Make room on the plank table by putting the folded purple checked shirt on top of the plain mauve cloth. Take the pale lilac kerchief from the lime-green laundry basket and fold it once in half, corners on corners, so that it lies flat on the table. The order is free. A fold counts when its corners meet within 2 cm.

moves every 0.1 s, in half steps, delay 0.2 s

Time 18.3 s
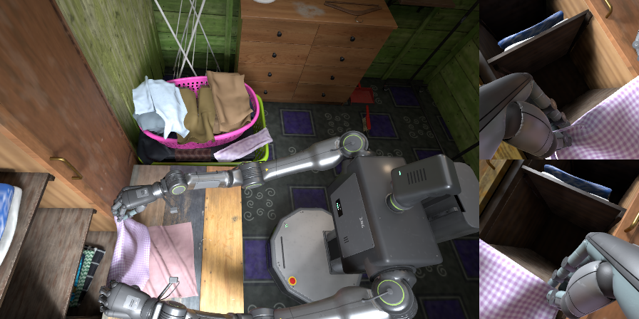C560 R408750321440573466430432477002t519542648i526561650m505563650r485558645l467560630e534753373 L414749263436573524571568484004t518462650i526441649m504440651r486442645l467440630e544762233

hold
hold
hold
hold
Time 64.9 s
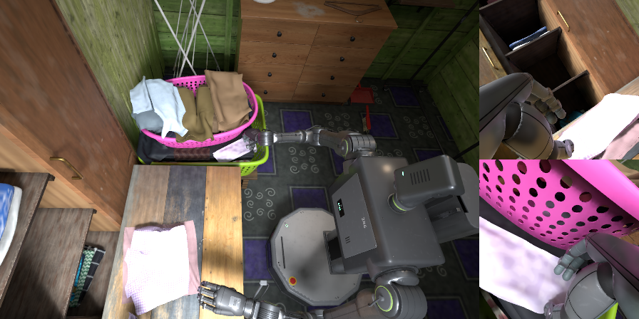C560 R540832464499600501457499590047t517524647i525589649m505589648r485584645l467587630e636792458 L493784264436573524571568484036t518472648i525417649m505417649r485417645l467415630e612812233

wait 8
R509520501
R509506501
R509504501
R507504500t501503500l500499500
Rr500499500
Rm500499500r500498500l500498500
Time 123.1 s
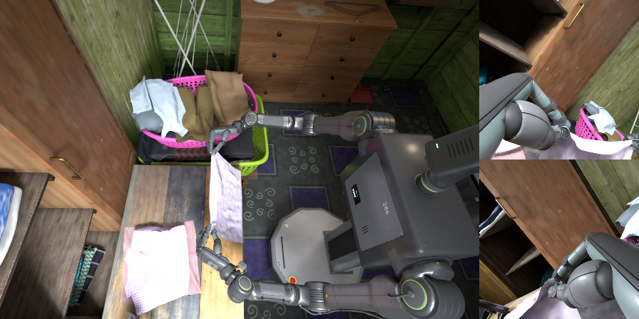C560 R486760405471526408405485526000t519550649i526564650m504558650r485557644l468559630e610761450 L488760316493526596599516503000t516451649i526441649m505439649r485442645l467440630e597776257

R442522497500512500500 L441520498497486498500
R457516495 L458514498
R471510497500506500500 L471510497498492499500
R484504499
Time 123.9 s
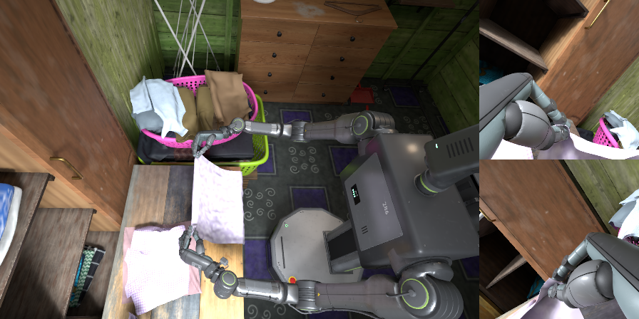C560 R471766405463526411407486534000t519550649i526564650m504558649r485557644l468559630e600763442 L473766315484528595598514512000t516451649i526441649m505439649r485442645l467440630e590773258

hold
hold
hold
L503496499
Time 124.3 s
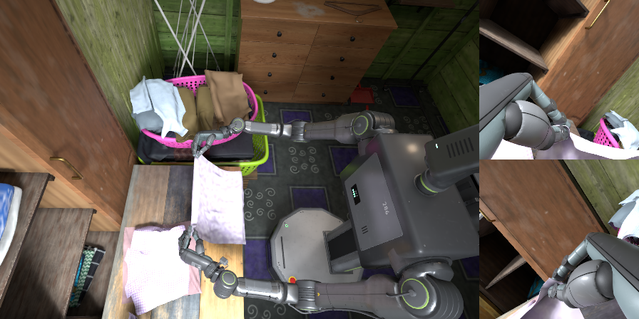C560 R471766405463526411407486535000t519550649i526564650m504558649r485557644l468559630e600763442 L473766315484528595598514512000t516451649i526441649m505439649r485442645l467440630e590773258

hold
hold
hold
hold
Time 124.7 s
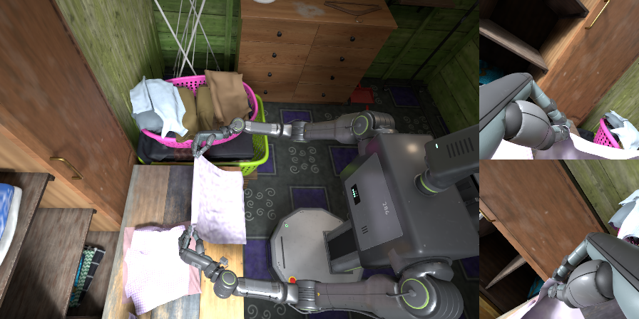C560 R471766405463526411407486535000t519550649i526564650m504558649r485557644l468559630e600763442 L473766316484528595598514512000t516451649i526441649m505439649r485442645l467440630e590773258

hold
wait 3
R495496497 L498498499
R487496498504498501500 L491498499
R472494498508498503500 L482496498
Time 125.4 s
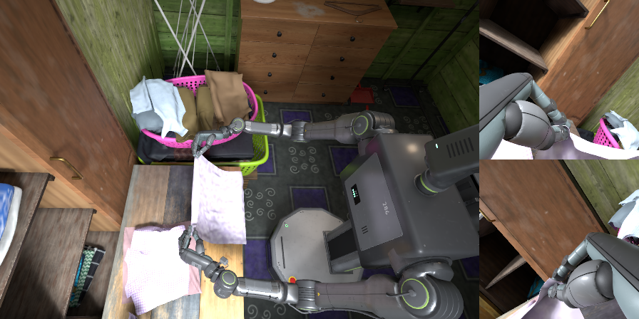C560 R471766405463526411407486535000t519550649i526564650m504558649r485557644l468559630e600763442 L473766316484528595598514512000t516451649i526441649m505439649r485442645l467440630e590773258

R461494500511496505500 L472496498
R451492501513494506500 L465496498
R446492502514492507500 L461498497
R448494501516492508500 L463496497
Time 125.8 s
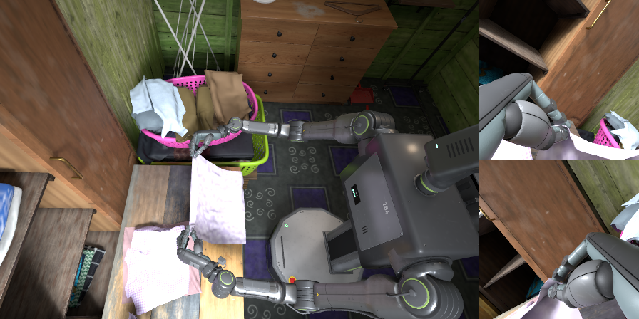C560 R466766405464529411407483533000t519550649i526564650m504558650r485557644l468559630e593760441 L469766316484528595598514512000t516451649i526441649m505439649r485442645l467440630e586771257

R458494501519492511500 L472498498499502502500
R476498500524490511500 L484500499497502505500
R493500500527488514500 L497506498496504507500
R510510500535484516500 L508516498494506513500
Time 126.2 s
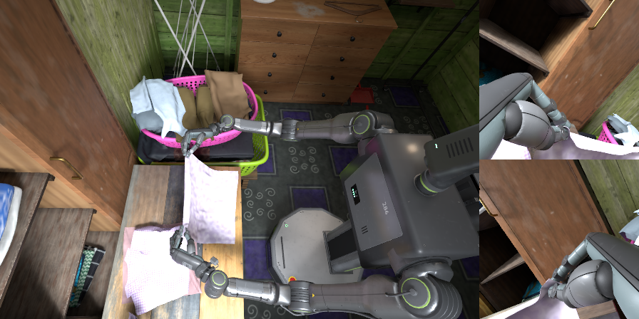C560 R458766405467535412407476526000t519550649i526564650m504558650r485557644l468559630e584756439 L463766316485528595598514511000t516451649i526441649m505439649r485442645l467440630e580768256

R526520498540480520500 L520526499492508516500
R537530499545478523500 L529538500489510519500
R547536498548476525500 L538542501487512523500
R557538498551474528500 L545544501485516526500
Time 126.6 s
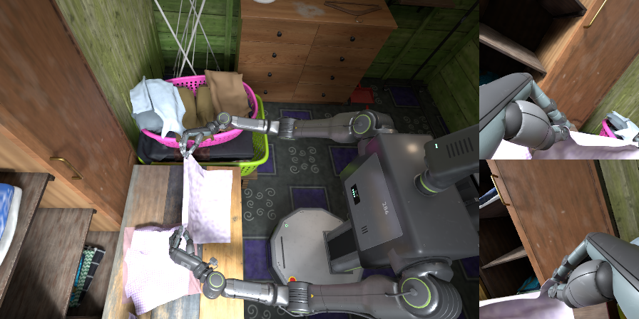C560 R459769405470548418408463511000t519550649i526564650m504558650r485557644l468559630e583755441 L464769316486531594597521507000t516451649i526441649m505439649r485442645l467440630e581768256

R565534496553474526500 L553538500481518531500
R575528496553472526500 L562532501478522536500
R584524494551474525500 L570528499476524539500
R590522496546474524500 L579524501474526543500
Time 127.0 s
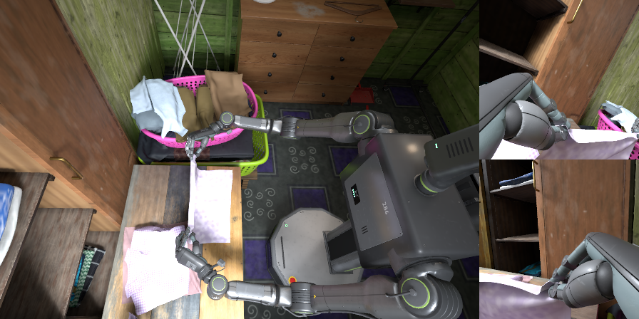C560 R468776406472566430415450486000t519550649i526564650m504558650r485557644l468559630e590757443 L472777316489538592593536497000t515451648i526441649m505439649r485442645l467440630e586771255

R595526495543478522500 L585526500474526543500
R600530495538480519500 L592530500472528544500i498509497
R604536496535482516500 L595534502472528544500
R603540497529484515500 L598536501474528545500
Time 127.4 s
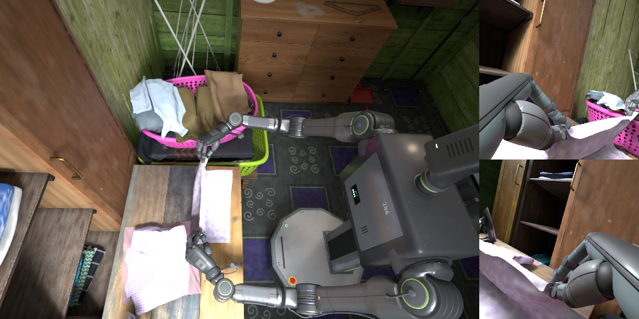C560 R483781406470579446426445461000t519551648i526564650m504559650r485557644l468559630e602760447 L484782317491549587581554478000t515451648i526441649m505438650r485442645l467440630e593774255

R603546497525486512500m501494497 L598542501474528545500
R599552497520488509500 L595548502474528543500
R596556497517490507500 L593554502475526541500
R588558499514492507500 L585554502477524538500
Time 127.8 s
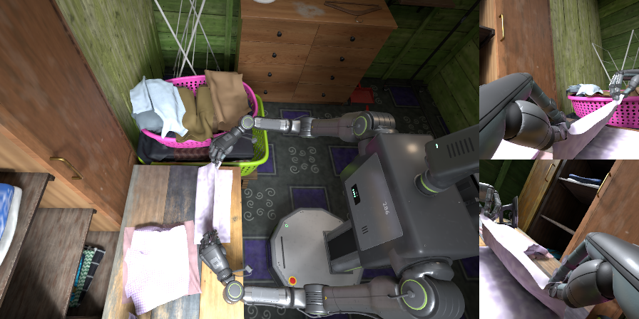C560 R499788406467584457434447446000t519551648i526564650m505559650r485557644l468559630e617763449 L500789317489560580560567457000t515450648i526441649m505437650r485442645l467440630e603778255

R579554501513494506500 L579552501479522534500
R563544499509494504500 L563542499482518526500
R546530500506496502500 L546530500487514520500
R527516499 L526516498
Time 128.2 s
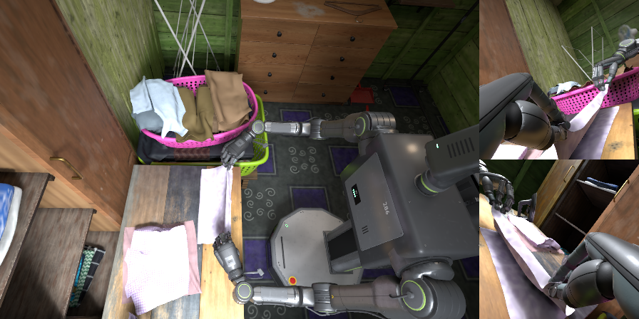C560 R513798406465586463439449439000t519551648i526564650m505559650r485557644l468559630e629765448 L513798318485567573539571442000t514450648i526441649m505437650r485442645l467440630e611780257

hold
hold
hold
hold
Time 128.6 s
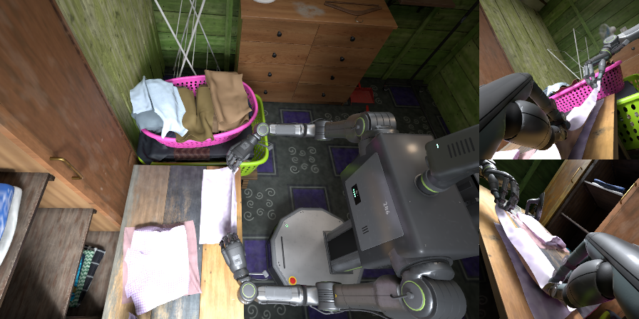C560 R517801406465587464440450437000t519551648i526564650m505559650r485557644l468559630e632765448 L518801318484569570531571437000t514450648i526441649m505437650r485442645l467440630e613781258

R493488500 L494488498
R483476500 L482476498
R464454500 L465456498
R450436500 L449438497
R433418498 L432420497
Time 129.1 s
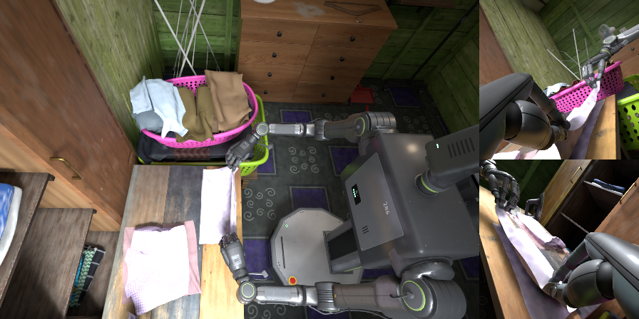C560 R515799406466587464440450437000t519551648i526564650m505559650r485557644l468559630e630765449 L515799318485569570531571437000t514450648i526441649m505437650r485442645l467440630e611780257

R425410500 L423410496
R416412499 L413410497
R410418502 L405416498
R402428501 L396426497
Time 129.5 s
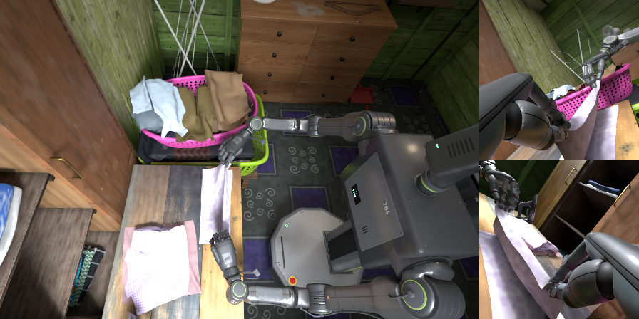C560 R503785406466587464440450437000t519551648i526564650m505559650r485557644l468559630e618761452 L504786318485570570531571437000t514450648i526441649m505437650r485442645l467440630e598776255

R397438503 L389438497
R392454502 L384454496
R392470499 L384468496
R397488498 L389486497
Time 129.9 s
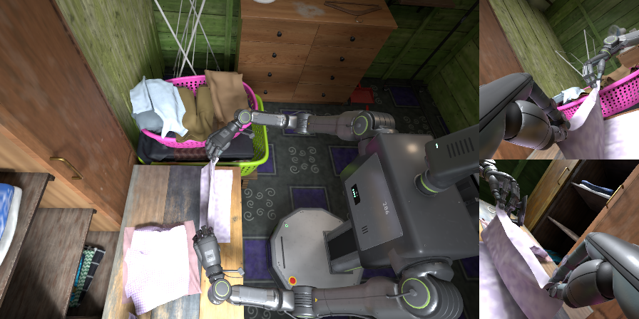C560 R486775406466587463440450437000t519551648i526564650m505559650r485557644l468559630e600756451 L486776318485569570531571437000t514450648i526441649m505437650r485442645l467440630e580768252

R409500499 L401498496
R433510498 L426508496
R462514499 L457512495
R506518499 L501516496
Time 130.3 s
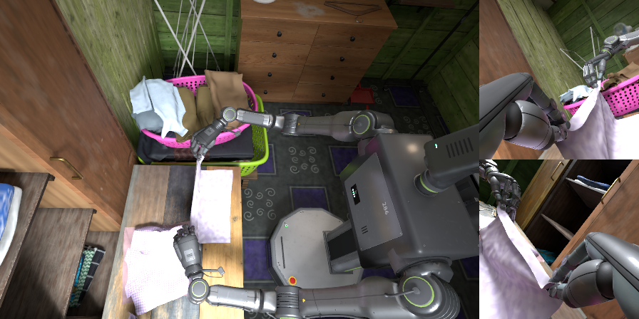C560 R470775406466587463440450437000t519551648i526564650m505559650r485557644l468559630e585753445 L469775318485569571531571437000t514450648i526441649m505437650r485442645l467440630e564756251

R543520500 L540520498
R577530501 L576530498
R598542501 L598540499
R605556501 L603554497
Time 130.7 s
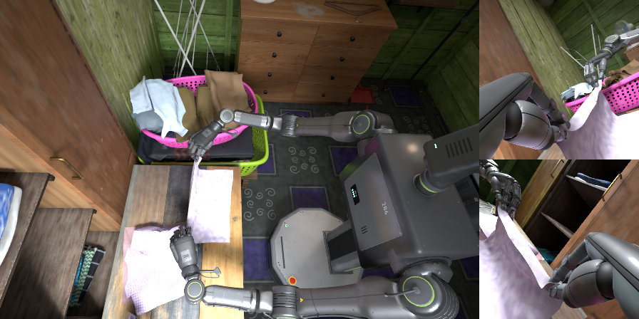C560 R474778406466587464440450437000t519551648i526564650m505559650r485557644l468559630e588755445 L472778318485570570531571437000t514450648i526440649m505437650r485442645l467440630e567758252

R605564501 L600562498
R594570501 L592568500
R584572501 L583570498
R574570502 L574570497
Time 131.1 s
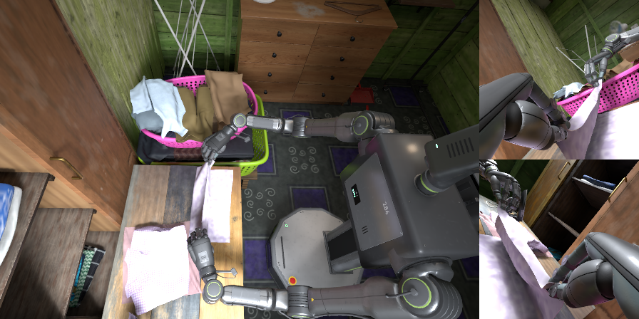C560 R490788406465587464440450437000t519551648i526564650m505559650r485557644l468559630e605761447 L488788318484570570531571437000t514450648i526440649m505437650r485442645l467440630e583769253

R568568500 L564568498
R560564500 L557564498
R553558500 L552558499
R543546500 L543546498
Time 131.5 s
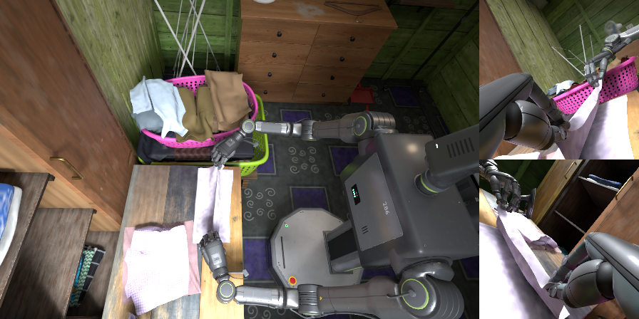C560 R501799407465586464440450437000t519551648i526564650m505559650r485557644l468559630e616765446 L499799318484569570531571437000t514450648i526440649m505437650r485442645l467440630e594775255

R532532500 L530532499
R520518499 L518518498
hold
hold
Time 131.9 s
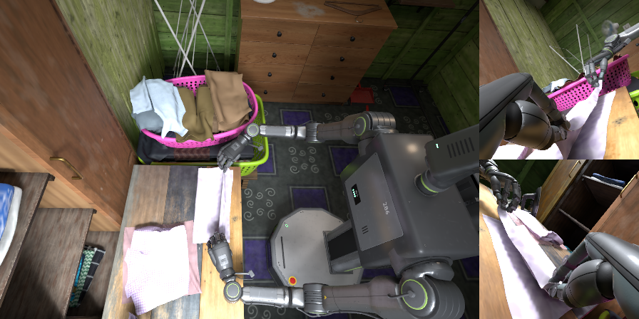C560 R506805407465587464440450437000t519551648i526564650m505559650r485557644l468559630e621767444 L504805318484569570531571437000t514450648i526440649m505437650r485442645l467440630e599777256

R504500501
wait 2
R509506501 L506504499
R517514504 L512512501
R526526508 L519524503
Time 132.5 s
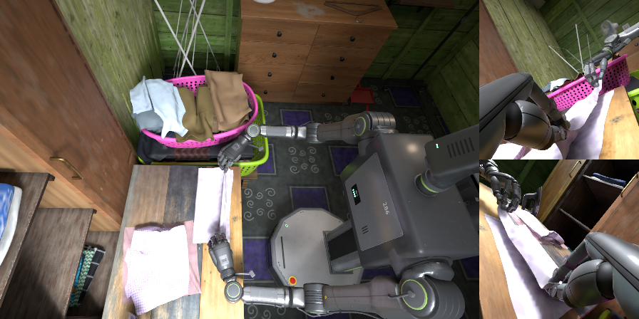C560 R506806407466587464440450437000t519551648i526564650m505559650r485557644l468559630e621767444 L504806319485569570531571437000t514450648i526440649m505437650r485442645l467440630e599777256

R532536510 L525532505
R530538509 L525534505
R525536505 L521532502
R518528502 L514528500
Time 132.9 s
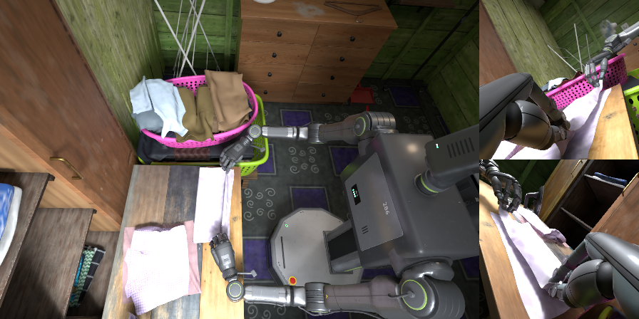C560 R510811408466587464440450437000t519551648i526564650m505559650r485557644l468559630e624768444 L508811320485569570531571437000t514450648i526440649m505437650r485442645l467440630e602778257

R513524502 L508524498
R511516502 L507516497
R509510501
R512504501 L511502495
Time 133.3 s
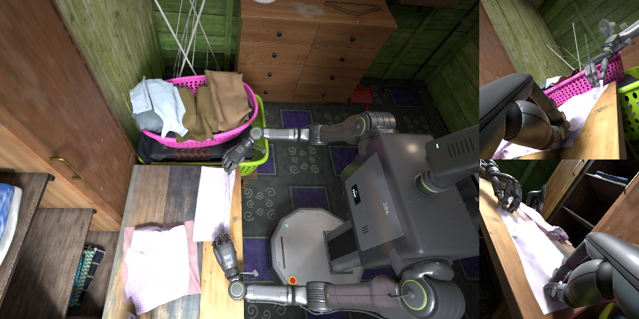C560 R512815409465586464440450437000t519551648i526564650m505559650r485557644l468559630e626768443 L509815320485569570531571437000t514450648i526440649m505437650r485442645l467440630e602778257

R517504500 L518500495
R524504497 L529500493
R529504496 L536500493
R529504496 L541500494
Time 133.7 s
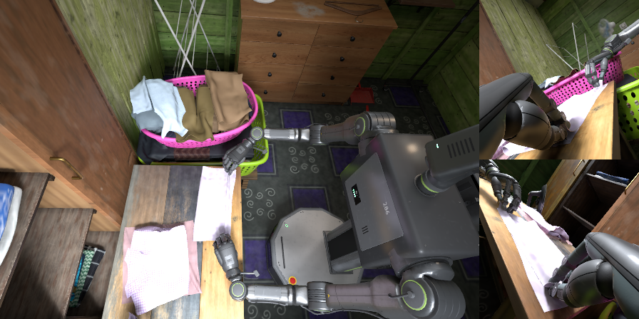C560 R513815408465586464440450437000t518552648i526564650m505560650r485557644l468559630e627768443 L511815320484569570531571437000t514450648i526440649m505437650r485442645l467440630e604779258

R529504496 L541500494
R527504496 L533498494
R524504497 L528500495
hold
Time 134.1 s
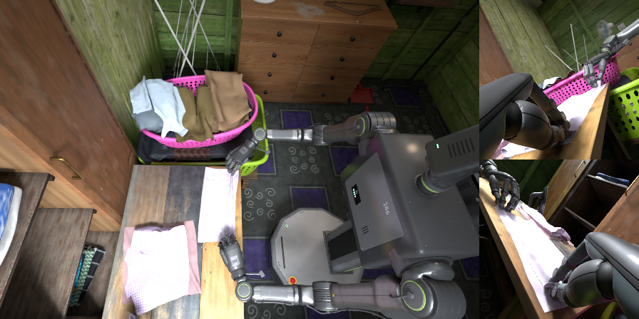C560 R517815408465586464440450437000t518552648i526564650m505560650r485557644l468559630e631769443 L517815319484570570531571437000t514450648i526440649m505437650r485442645l467440630e611780258

hold
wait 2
R503504499t501512495i498491496m500495497r500502500l499502500 L501498498t505487495i499507497m500505497r500498500l500498500
R501502498t500501498i499500498m500504498r499509501l498509501 L501496498t504499498i499498499m500498498r500492500l500494500
R497500498t500488500i499511500m500509498r500513501l499514500 L500492500t504511500i499487500m500489499r500481502l499485500
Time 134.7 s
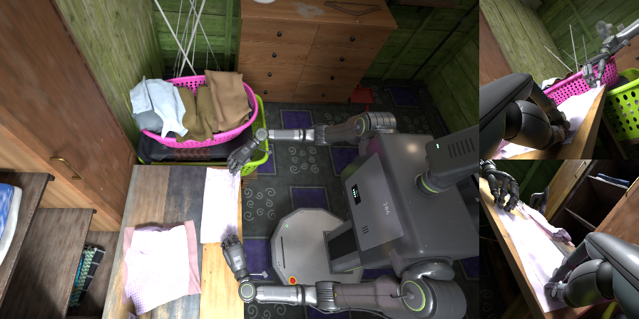C560 R519815407465586464440450437000t518552648i526564650m505560650r485557644l468560630e632769443 L519815319484569570531571437000t514450648i526440649m505437650r485442645l467440630e613781258

R493496496t500486500i500511499m501514499r500517501l500515500 L500488500t504516501i499484501m501489499r501487500l500483500
R492490494t499481501i500510499m500513500r501511499 L499486502t502515501i500486500m500490500r501492499l500490500
R496488495t499482502i500504500m500508501r500506499l501506500 L500486500t500511500i500494499m500496500r500496499l501494500
R499486497t498483502 L501488498t500509500i500499499
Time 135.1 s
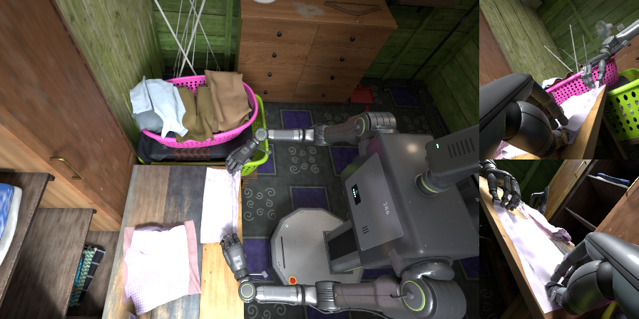C560 R518815407466587464440450437010t519546646i525575649m505572648r485574645l466575630e631769443 L519814319485570570531571437015t518459647i525426650m505426649r485427645l467424630e613781259

R502486501t499486501i500499500 L502486497t500507501
R505488511t499489501 L502488487
R505490521t499493501 L501488477
R508490532t499497501 L501492462t500497500
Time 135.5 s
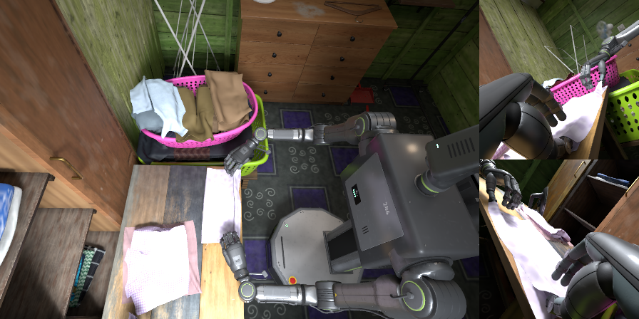C560 R517813407466587464440450437029t518531647i525577649m505577649r485577644l467579630e631768444 L519812319485570570532571437028t518469648i525423649m505423649r485423645l468420630e613781258

R507492539t499500501 L501494455t500496500
R510492543t500505500 L503496449t500496500
R511488544t500507500 L503492446
R516474540499506502500t501506500 L504480445
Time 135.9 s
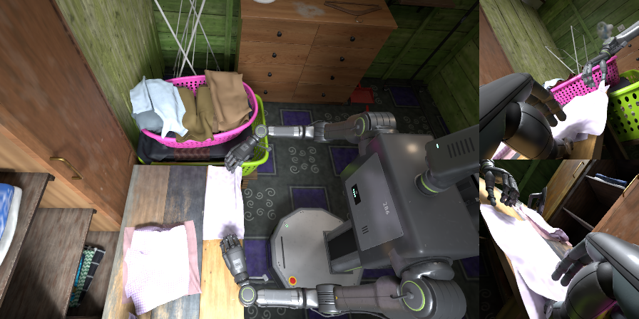C560 R518812412466587464440450437032t517527649i525576649m505577649r485577644l467579630e632765448 L519811313485570570532571437026t518467648i525423649m505423649r485423645l468420630e614781253

R523458537498514503500t500504500 L507462444
R534434532496524507500 L510438442500498500500
R541414528493530510500 L515418438501494503500
R544398520490534515500 L520404434501484506500
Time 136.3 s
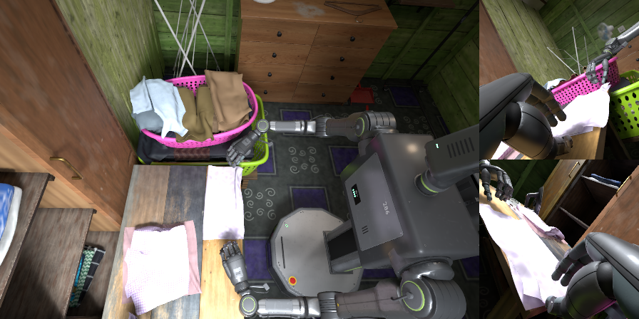C560 R520807419463586465438449440025t518534648i525576649m505577649r485577644l467579630e638761455 L520808304485570570532571437024t518465648i525423649m505423649r485423645l468420630e615781246

R542388516488536521500 L525396430503474507500
R537384513486534524500 L528392430503464509500
R534386511486534527500 L530394431503458509500
R526404508487528523500 L526410443503462509500
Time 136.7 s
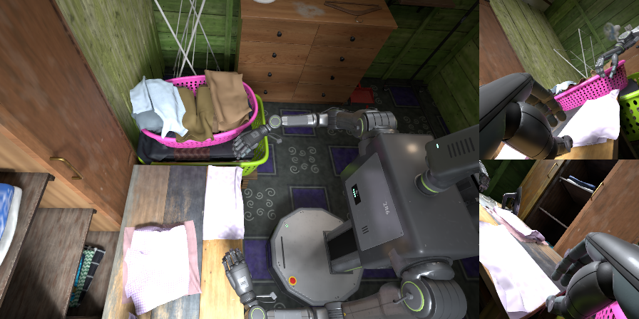C560 R526791424450581468432441456024t518534648i525576649m505577649r485577644l467579630e654752462 L522792294476569568536571440024t518465648i525423649m505423649r485423645l468420630e625781236

R519428503489522519500 L519430457502470508500
R511456502 L511458473503482507500
hold
R501492498
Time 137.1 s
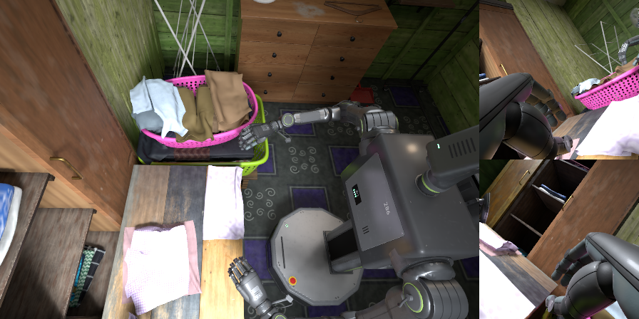C560 R530776426437572472434431470024t518534648i525576649m505577649r485577644l467579630e662746466 L526778284460567562544574448024t518465648i525423649m505423649r485423645l468420630e637781231

hold
hold
hold
hold
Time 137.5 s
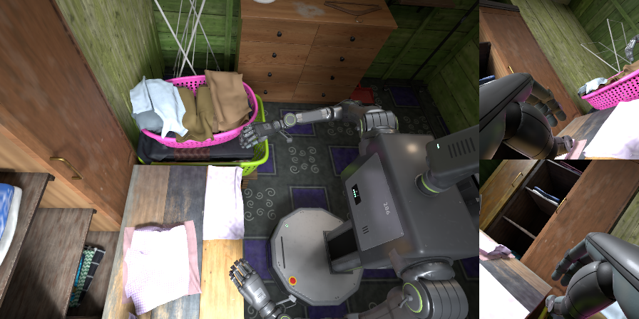C560 R530774426435571472435429472024t518534648i525576649m505577649r485577644l467579630e663745466 L526777283458566562544575450024t518465648i525423649m505423649r485423645l468420630e637781230

hold
L501502498
hold
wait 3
R488506492 L489506512498500499500
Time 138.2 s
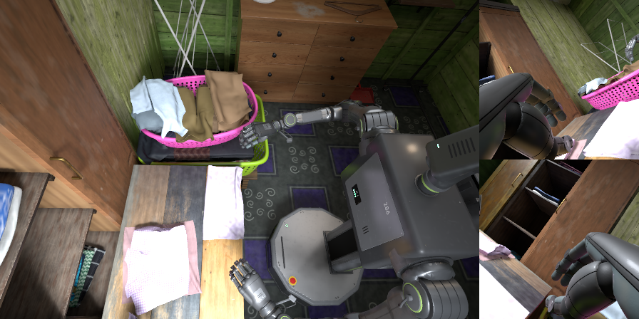C560 R530774426435571472435429472024t518534648i525576649m505577649r485577644l467579630e663746466 L526777283458566562544575450024t518465648i525423649m505423649r485423645l468420630e638781231

R472516484 L475514529497502501500
R447532471500502500500 L455528556497506501500
R427546462 L438540577496508502500
R412554455500504500500 L426548592494510501500
R406558450 L421552599494510501500
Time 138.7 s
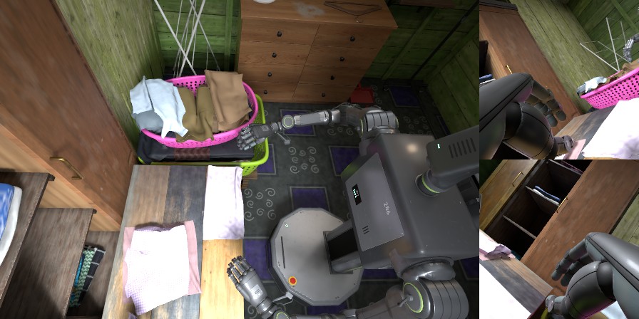C560 R525778423435571472435429472024t518534648i525576649m505577649r485577644l467579630e657755459 L521780289459567562543574448024t518465648i525423649m505423649r485423645l468420630e631782239

R404560449 L420552600494510501500
R404560449500502500500 L420552600493510503500
R404560449 L419552602493510503500
R406558450500504500500 L421552599493510503500
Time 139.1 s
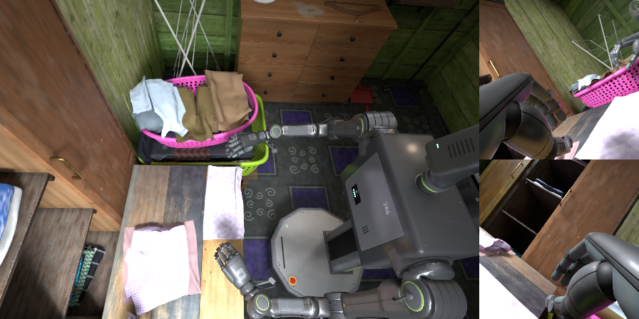C560 R509788415434571473435429473024t518534648i525576649m505577649r485577644l467579630e642768444 L508789305462568562540573444024t518465648i525423649m505423649r485423645l468420630e616782253

R415558454 L429552590494508501500
R430558460 L438554574496506502500
R450556471 L452554552
R466554479 L466552532
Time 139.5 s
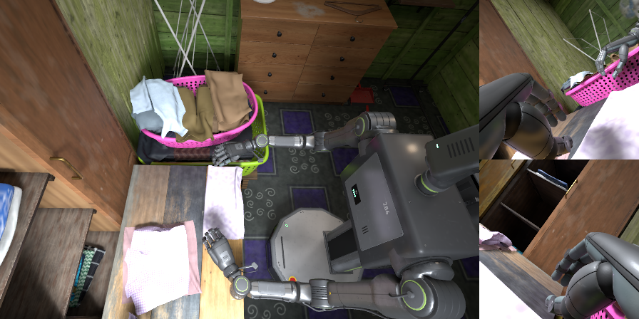C560 R494798407434570474434429474024t518534648i525576649m505577649r485577644l467579630e627774431 L495798321465570562535571440024t518465648i525423649m505423649r485423645l468420630e601777263

R477548487 L477546516
R484542492 L484540506498500499500
R489530495 L486530503
R491520499 L487522498
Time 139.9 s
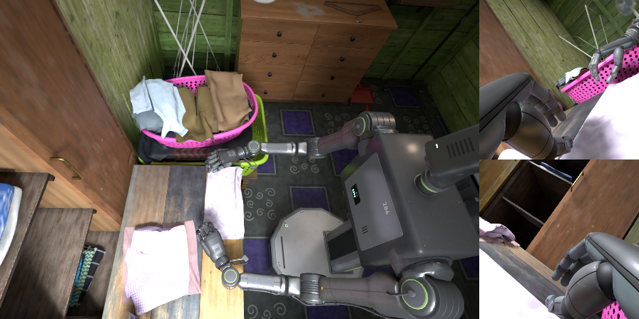C560 R487807404434570474434429474024t518534648i525576649m505577649r485577644l467579630e621776426 L489807327465570562534571439024t518465648i525423649m505423649r485423645l468420630e594774264

R489510498 L482512498
R488504499 L479504498
R487500498 L477500499
R486498500 L477498499
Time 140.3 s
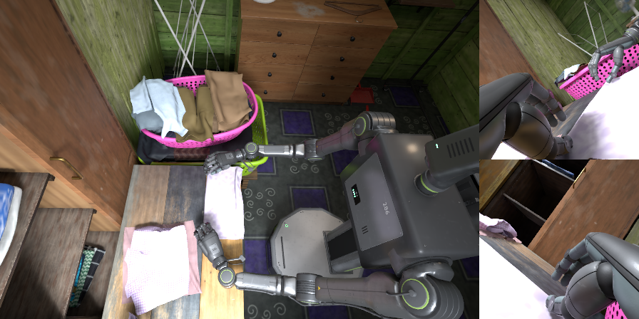C560 R485811404434570474434429474024t518534648i525576649m505577649r485577644l467579630e619776424 L486811327466571562535571438024t518465648i525423649m505423649r485423645l468420630e590772264

R488496499 L482498498
R491496499 L487498498
hold
hold
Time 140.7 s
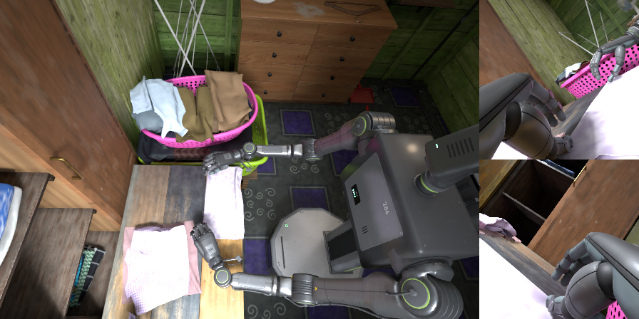C560 R483811404434571474434429475024t518534648i525576649m505577649r485577644l467579630e617776424 L482811327466571562535571438024t518465648i525423649m505423649r485423645l468420630e585770263

R501498498
L501498498
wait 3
L501496498
hold
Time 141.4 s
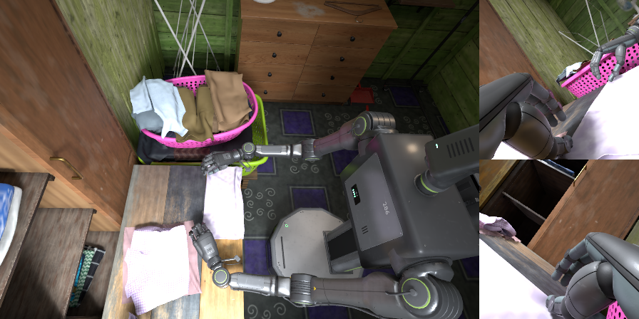C560 R483811404434571474434429474024t518534648i525576649m505577649r485577644l467579630e616776424 L481811327466571562535571438024t518465648i525423649m505423649r485423645l468420630e585770263

hold
R501500498 L503500499
R501504498 L503504499
R501506498 L503506499
R501504498 L500504500
R497502498 L494502498
R494500498 L489500498
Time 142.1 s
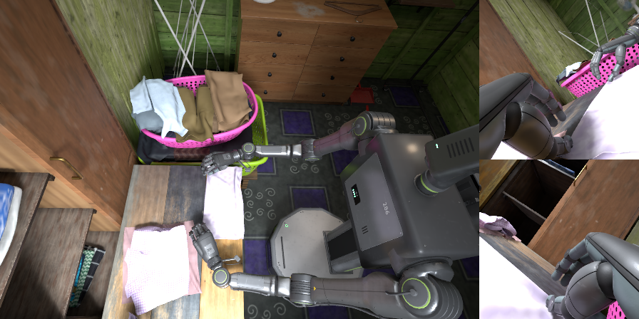C560 R482812403434571474434429474024t518535648i525576649m505577649r485577644l467579630e616776424 L481812327466571562535571438024t518465648i525423649m505423649r485423645l468420630e585770263

R489500498t500499500 L482498498
R488498499 L479498498
R488498499 L479496498
R488496499t500498500 L484498499
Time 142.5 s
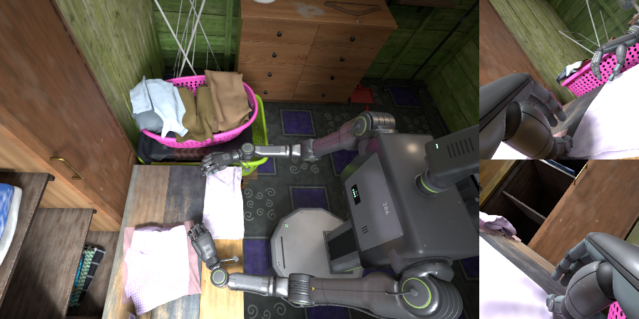C560 R481813403434571474434429474023t518536648i525576649m505577649r485577644l467579630e614776423 L479812327466571562535571438024t518465648i525423649m505423649r485423645l468420630e581768263

L489496498
hold
R501498498
hold
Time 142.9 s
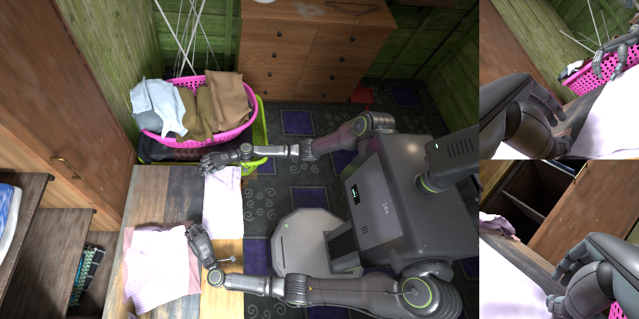C560 R479812403434571474434429474024t518535648i525576649m505577649r485577644l467579630e613775423 L476812327466571562535571438024t518465648i525423649m505423649r485423645l468420630e578766263

hold
R501490498t500496500i500502500m500502500r500502500l500503500 L501490498
R501482498t500493500i500505500m500505500r500505500l500505500 L502482497
R502466497501500498500t500492500m500504500 L504466493
R503456492502500497500t500497500 L510454490
R502454482504500493500t500501500 L516450480502498501500
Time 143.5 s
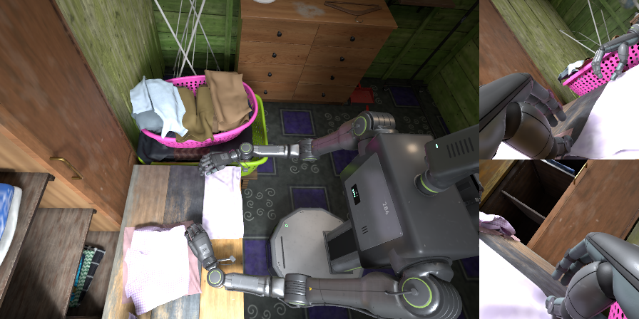C560 R479811403434571474434429474032t518530648i525580649m505581649r485580644l467583630e613775424 L476811327466571562535571438024t518465648i525423649m505423649r485423645l468420630e579767263

R504458473504500491500 L523450470
R504464469506500487500 L529454461503496499500
R504470462506500485500 L535456456503496499500
R505474457508500481500 L541460450503496499500
